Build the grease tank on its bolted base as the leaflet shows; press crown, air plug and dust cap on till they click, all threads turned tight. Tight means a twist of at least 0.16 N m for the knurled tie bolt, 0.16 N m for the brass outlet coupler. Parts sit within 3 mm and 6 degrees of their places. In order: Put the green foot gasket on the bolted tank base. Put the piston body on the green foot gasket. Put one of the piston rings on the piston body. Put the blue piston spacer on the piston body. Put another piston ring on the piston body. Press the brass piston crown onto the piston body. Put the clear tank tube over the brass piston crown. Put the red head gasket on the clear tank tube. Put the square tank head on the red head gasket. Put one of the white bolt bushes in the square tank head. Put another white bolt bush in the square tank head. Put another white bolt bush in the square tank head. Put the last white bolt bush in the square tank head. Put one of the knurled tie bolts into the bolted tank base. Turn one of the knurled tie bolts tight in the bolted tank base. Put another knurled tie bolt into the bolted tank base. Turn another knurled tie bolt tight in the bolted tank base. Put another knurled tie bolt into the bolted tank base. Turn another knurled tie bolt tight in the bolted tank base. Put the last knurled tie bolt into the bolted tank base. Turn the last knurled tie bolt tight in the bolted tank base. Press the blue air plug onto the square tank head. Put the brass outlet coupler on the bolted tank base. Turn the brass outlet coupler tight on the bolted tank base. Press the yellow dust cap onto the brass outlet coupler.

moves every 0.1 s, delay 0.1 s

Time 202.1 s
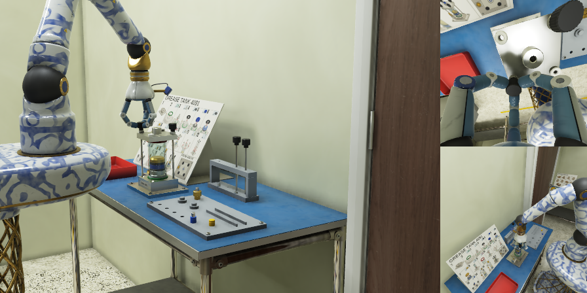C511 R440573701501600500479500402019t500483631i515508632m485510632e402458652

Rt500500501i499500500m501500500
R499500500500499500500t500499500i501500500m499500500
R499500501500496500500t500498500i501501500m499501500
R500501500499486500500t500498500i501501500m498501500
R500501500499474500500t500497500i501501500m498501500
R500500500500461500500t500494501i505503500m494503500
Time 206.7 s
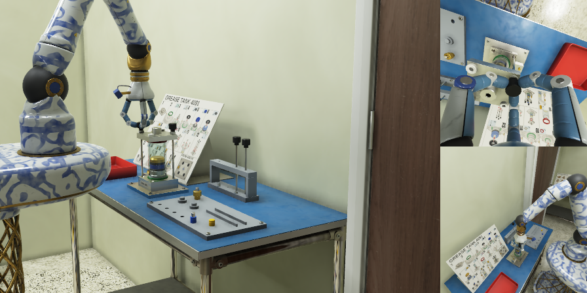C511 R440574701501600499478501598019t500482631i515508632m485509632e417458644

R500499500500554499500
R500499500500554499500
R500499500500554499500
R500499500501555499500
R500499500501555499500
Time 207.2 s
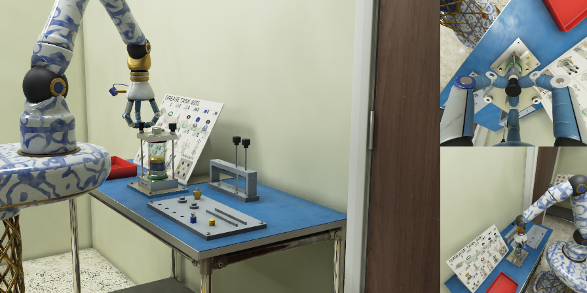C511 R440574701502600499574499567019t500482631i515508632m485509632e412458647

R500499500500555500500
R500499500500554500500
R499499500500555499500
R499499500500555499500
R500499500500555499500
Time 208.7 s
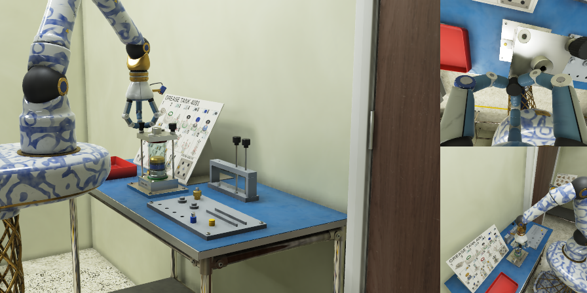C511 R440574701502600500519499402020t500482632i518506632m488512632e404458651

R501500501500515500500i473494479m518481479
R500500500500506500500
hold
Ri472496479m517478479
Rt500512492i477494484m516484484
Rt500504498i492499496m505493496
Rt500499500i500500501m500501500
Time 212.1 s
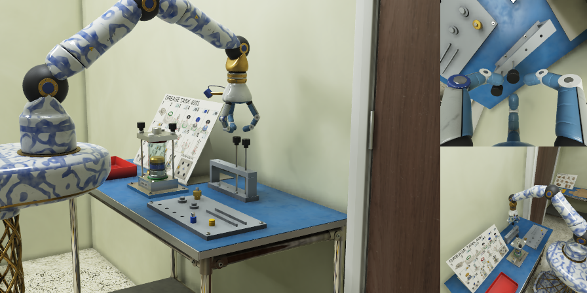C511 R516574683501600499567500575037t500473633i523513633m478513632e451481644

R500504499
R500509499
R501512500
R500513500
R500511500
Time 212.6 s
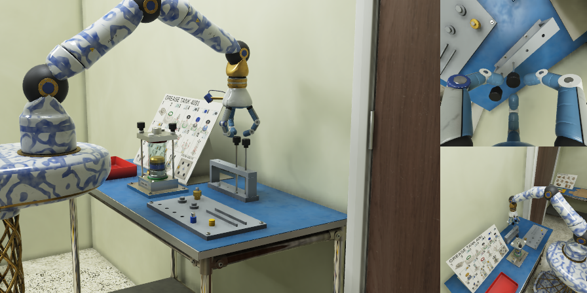C511 R516577683501600499567500574037t500473633i523513633m478513632e452482644

R500508500
R500505500
hold
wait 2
Rt500506500i496498500m504498501
hold
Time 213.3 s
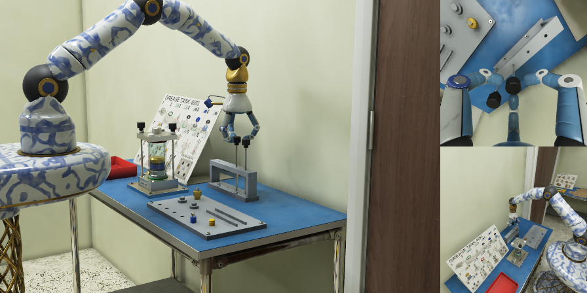C511 R516581683501600499567500574037t500473633i523513633m478513632e453484645

Ri496498500m504498500
Rt500503500i496498500m505497500
Rt500503500i496498500m505497500
Rt500503500i496497500
Rt500504500i496497500m505497500
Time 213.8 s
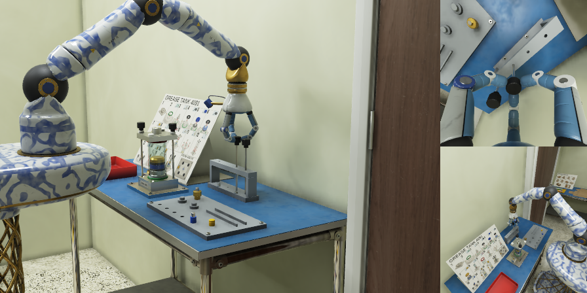C511 R516581683501600499567500574023t500480633i518510633m484510633e453484645

Rt500502498i495497497m505497497
Rt500509492i486492489m514491488
Rt500516487i478488480m522487479
R500494500t500517487i477488479m523487478
R500485500t500517489i478488481m522487480
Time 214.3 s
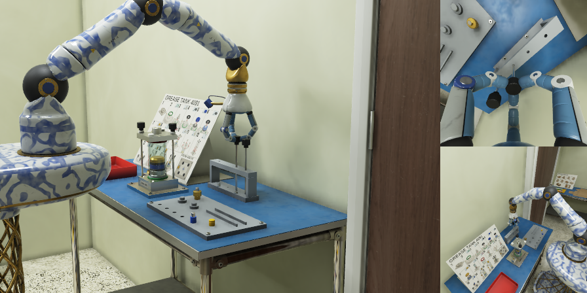C511 R516581683501600499567500574019t500482632i516509632m486508632e453484645

R500474500501491500500
R500464500500477500500
R500458500500468500500
R500458500500465500500
R493460503500463500500
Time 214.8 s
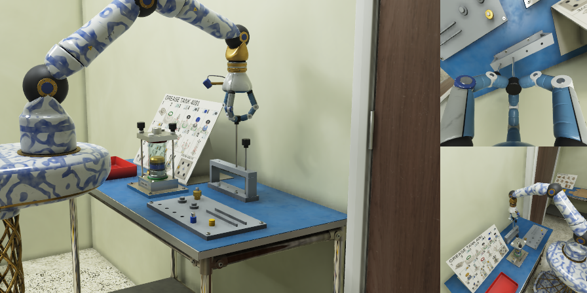C511 R516563683502600500535499594019t500482632i516509632m486508632e450478641

R479464509500460500500
R466469515500458501500
R460475518499457501500
R457479520499456500500
R456480520500456500500
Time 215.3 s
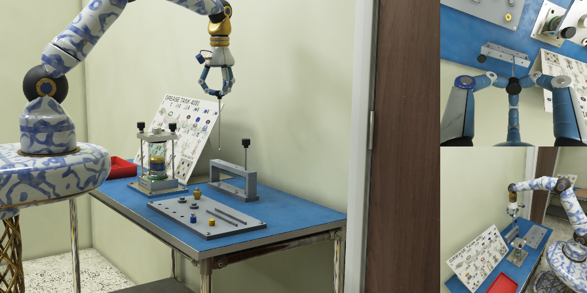C511 R500546690502600500457501590019t500482632i516509632m486508632e441469637

R456480520500457501500
R456480520500456501500
R456480520500456501500
R456480519500457501500
R457480519500457501500
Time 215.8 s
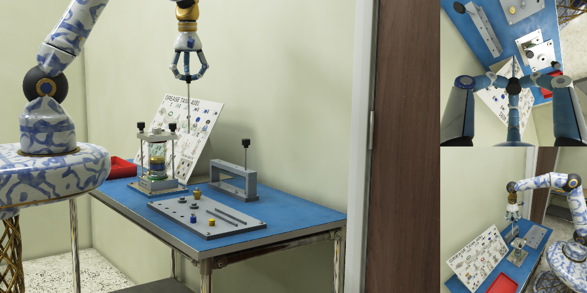C511 R476535701502600500404502528019t500482632i516509632m486508632e430461635

R458481519500458501500
R464484516500464501500
R473488512500473500500
R484492507500484500500
R494497503500494501500
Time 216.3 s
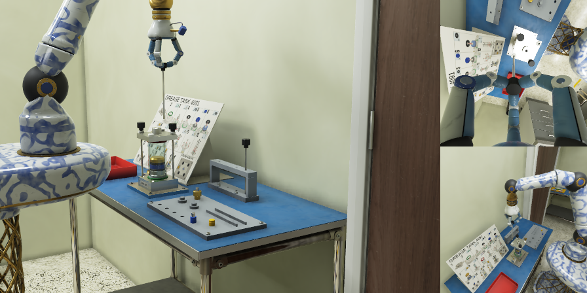C511 R456526710502600500407502463019t500482632i516509632m486508632e423458635

hold
hold
hold
R500508499
R500516499
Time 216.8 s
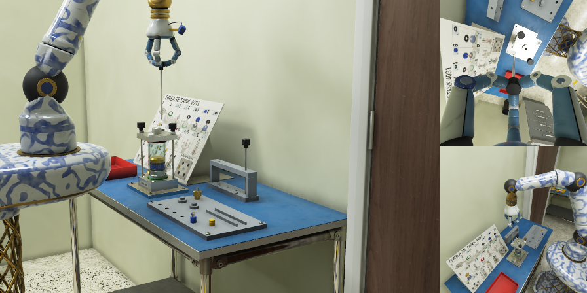C511 R456527710501600500408501460019t500482632i516509632m486508632e424458636

R500516499
R500513499
R499511499
R500509500
R500505500
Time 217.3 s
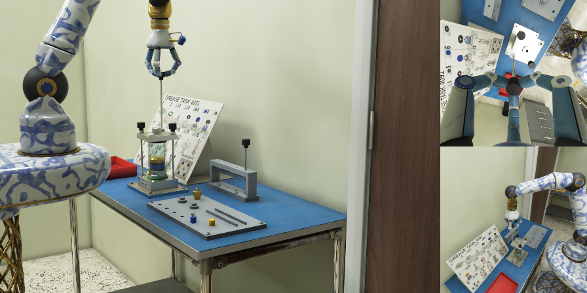C511 R456535710501600500408501460019t500482632i516509632m486508632e425459636

hold
hold
R500507500
R500516500
R500526500
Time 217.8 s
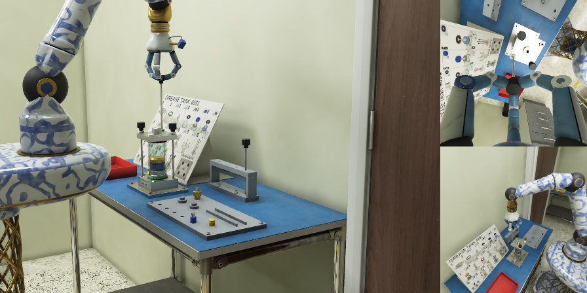C511 R456538710501600500408501460019t500482632i516509632m486508632e425459636

R500533500
R500536499
R500535499
R499527500
R500519500
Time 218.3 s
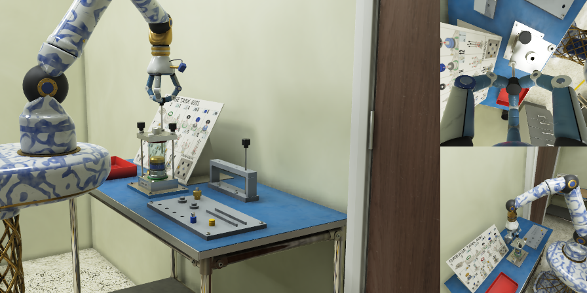C511 R456556710501600500408501460019t500482632i516509632m486508632e430463639

R500510499
hold
hold
hold
hold
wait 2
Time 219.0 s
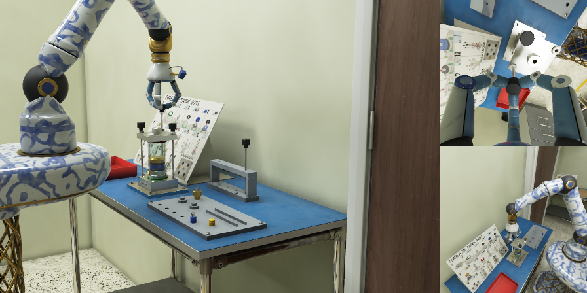C511 R456560710501600500408501460019t500482632i516509632m486508632e432464640

R500507501
R500515501
R500520501
R500521500
R500517500
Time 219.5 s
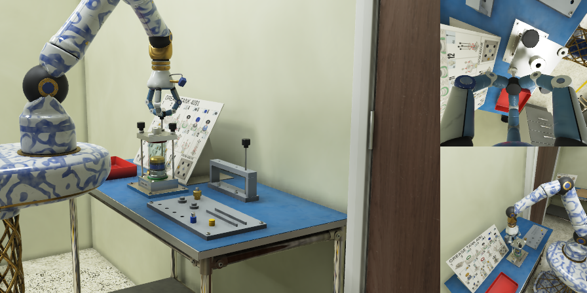C511 R456567710501600500408501460019t500482632i516509632m486508632e434466642

R499513500
R500509500
R500508499
hold
R500503498
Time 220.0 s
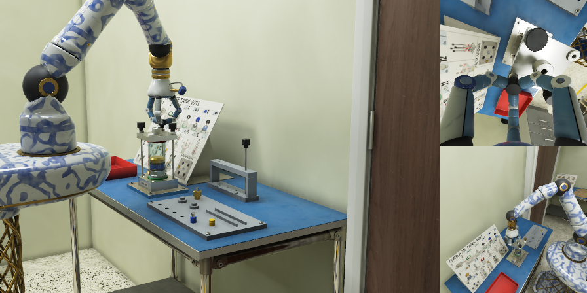C511 R456573710501600500408501460019t500482632i515508631m485508632e436468644

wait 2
R500503499500514500500
R500503499500529500500
R500502499499542500500
R500502499499552500500
R500502500500556500500
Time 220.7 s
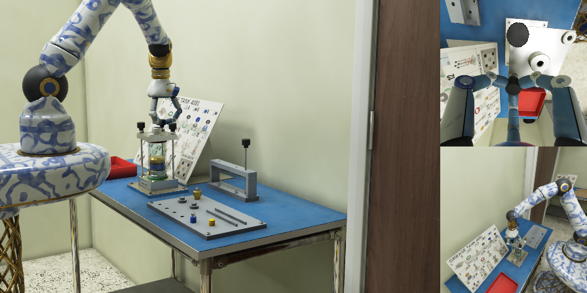C511 R456573711501600500400501498019t500482632i515509631m485508632e433467646

R500502500500556500500
R500502500500556500500
R499502500500556500500
R499502499500557500500
R499502499500556500500
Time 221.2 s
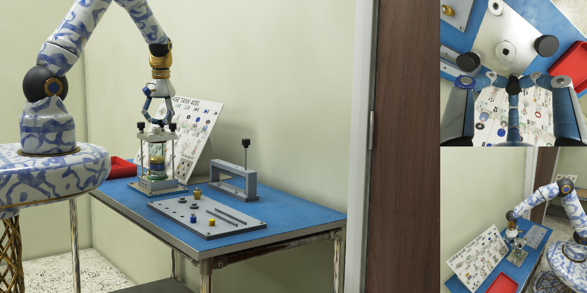C511 R456572711501600500451501587019t500482632i515508631m485508632e426465650

R499502500499556500500
R499502500499556500500
R498502500500556500500
R498502500500556499500
R498502500500556500500
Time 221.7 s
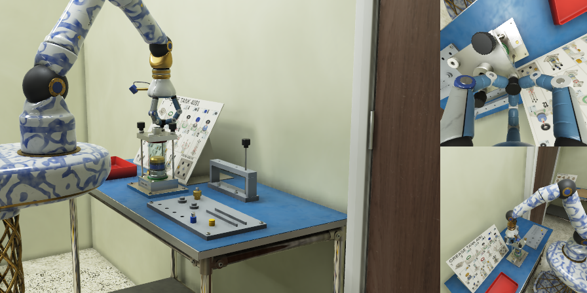C511 R456572711501600500553499585019t500482632i515509631m485508632e421464654

R498502500500556500500
R498502501500557500500
R498502501500556500500
R498502501500556500500
R498502501500556499500
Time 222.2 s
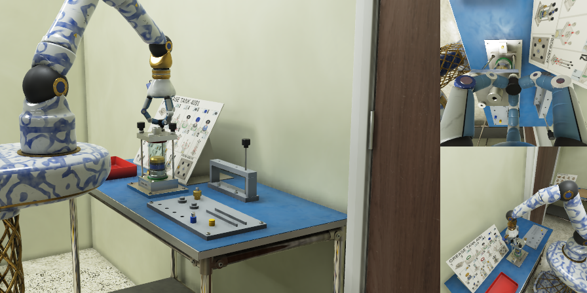C511 R456572710501600500600499493019t500482632i515509631m485508632e415464657

R498502501500556499500
R498502501500556500500
R499502502500556500500
R499502502500556500500
R499502502500556500500t500516488i478488482m523486479
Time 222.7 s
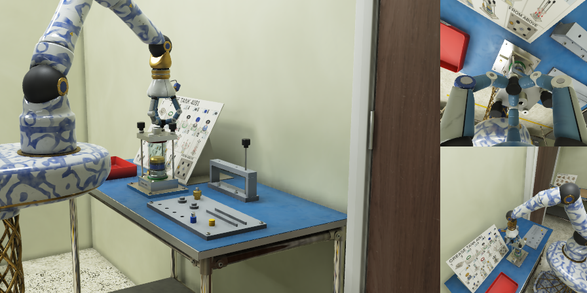C511 R456572710501600500542499409019t500482632i515509631m486508632e409465662

R499502502500553500500
R499502502500533499500
R499502502500511499500
R499502501500502500500
hold
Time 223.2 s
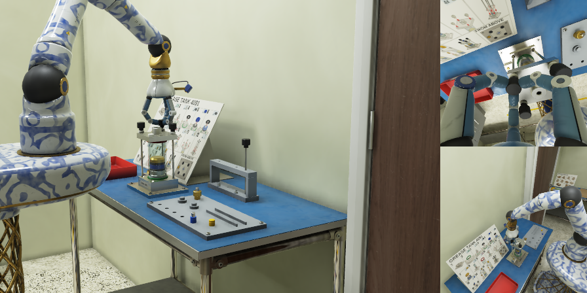C511 R456572710502600500471500404019t500482632i515509631m486508632e405466665

Rt500513491i482491487m518489485
Rt500504498i493496497m507496496
R500502501t500499500i500500501m500500501
R500502501500498500500t500498500i501500500m499501500
R500502501500495500500t500498500i501501500m498501500
R501502501500487501500t500498500i502501500m498501500
R501501500500475501500t500495500i505503500m494503500
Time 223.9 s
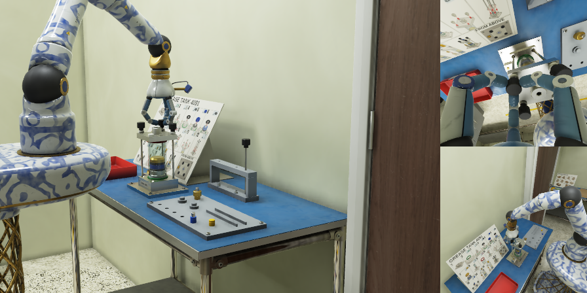C511 R456573711502600500475500403023t500480632i517510632m484509632e405466665

R500500500500461500500i506503500m494504500
R500500499500450500500i504502500m495503500
R500500500500445500500i501501500m498501500
R500499500500445501500
R500499500500445501500t500500501
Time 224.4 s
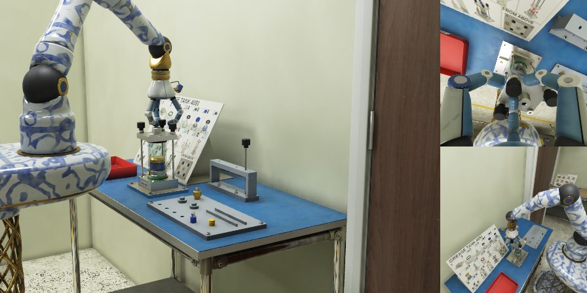C511 R456573711502600500551499414035t500475632i522513632m478513633e410465662

R500500500500445500500i500500501m501500500
R500500500500445500500
R500500499500445501500
R500500499500444501500
R500499500500445501500
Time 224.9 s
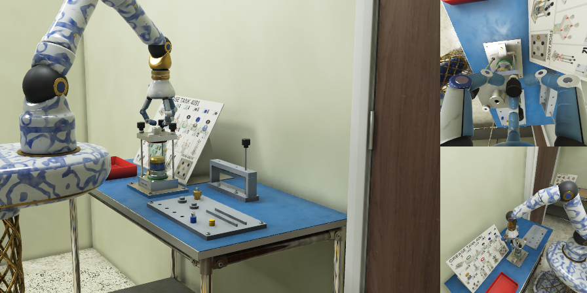C511 R456573711502600500600498504034t500475633i522513633m478513632e416464657

R500499500500445500500
R500500500500445500500
R500500500500445500500
R500500500500445501500
R500500499499445501500
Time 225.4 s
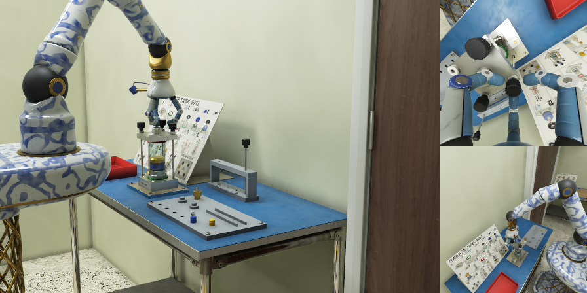C511 R456573711502600500544499590034t500475633i522513633m479513632e421464653

R500500500500444500500
R500499500500445500500
R500499500500444500500
R500500500500444500500
R500500500500445500500
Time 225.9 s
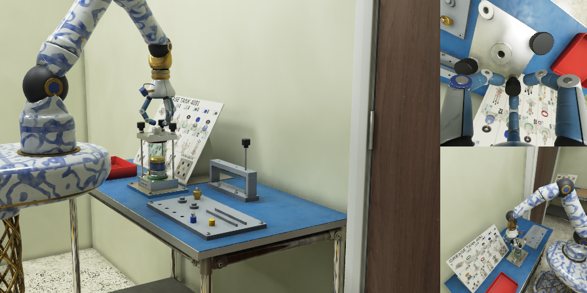C511 R456573711502600500442501581034t500475633i522513633m479513632e427465649

R500500500500445501500
R500500500500445501500
R500500500500445500500
R500499499500449500500
R500499499500469500500
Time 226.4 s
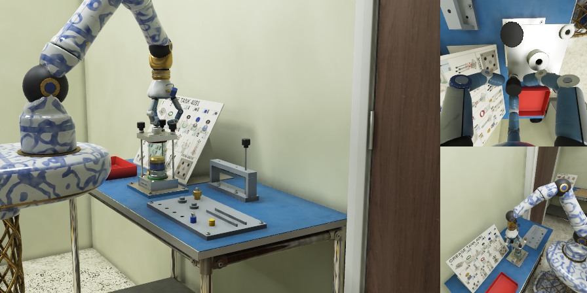C511 R456573711501600499401501487034t500475633i522513633m479513632e435468645

R500500500501490500500
hold
hold
Rt500503500i497498500m502498500
Rt500505500i495497500m504497500
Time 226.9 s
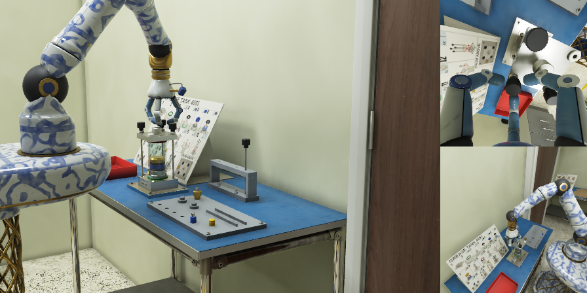C511 R456573711501600500408501460034t500475633i522513633m479513632e436468644

R500500500500501500500
Rt500504500i495497500m504498500
R500500500500502500500t500503500i495497500m504498500
R500500500500504500500t500498499i495497499m504498500
R499500500500511500500t500498499i500500499m502499500
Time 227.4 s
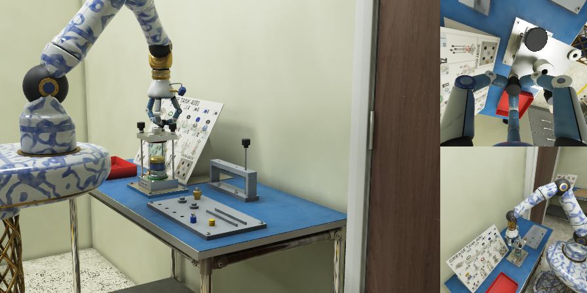C511 R456573711501600500407501463022t500481633i516509634m484509633e436468644

R500500500500522500500t500507496i490494493m509495494
R500500500499537500500t500515492i481490485m517490486
R500500500499550500500t500519488i475487478m522486479
R500499500500555500500
R500499500500556500500i477487479
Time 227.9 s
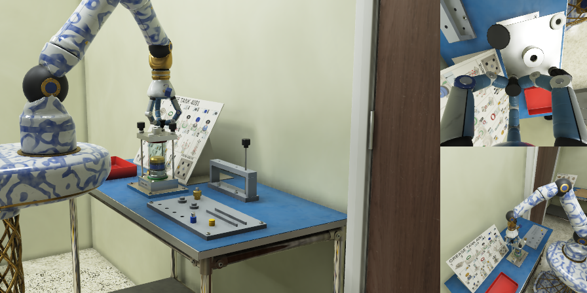C511 R456573711501600500404501527019t500482632i515508632m486509632e432467647

R500499500500556500500
R500500500500555499500
R500500500500556500500
R500500500500556500500
R500500500500555500500
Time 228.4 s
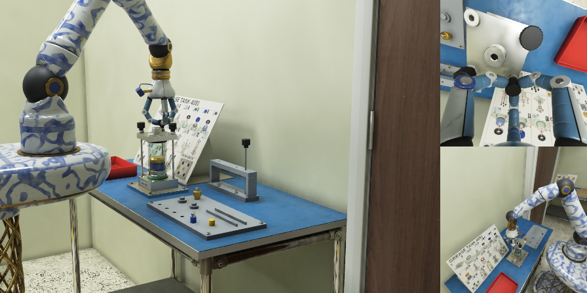C511 R456573711501600500480500598019t500482632i515508632m485509632e426465651

R500500500500555500500
R500500499500556500500
R499500499500556499500
R499500499500556499500
R499500500500556500500
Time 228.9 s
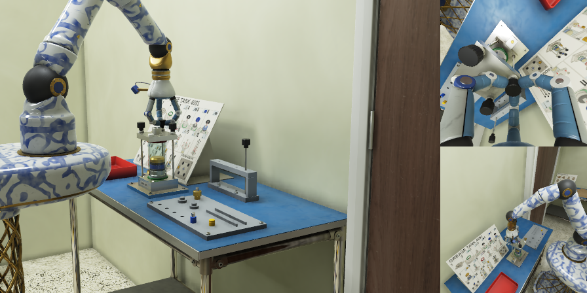C511 R456573711502600500576499565019t500482632i515508632m485509632e420464655

R499500500500556500500
R499500500500555500500
R499500500500556499500
R499500500500556499500
R499500500500556500500
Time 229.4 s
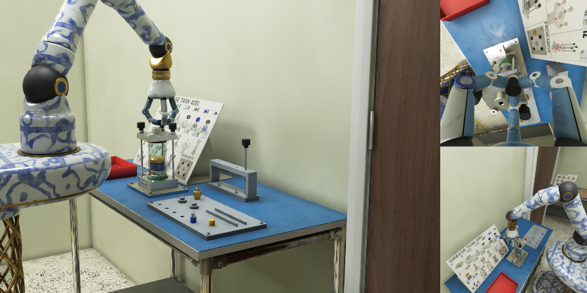C511 R456573710501600500593499462019t500482632i515508632m485509632e414464658

R499500500500555500500
R499500500500556499500
R500500501500556499500
R500500501500555500500
R500500501500552500500
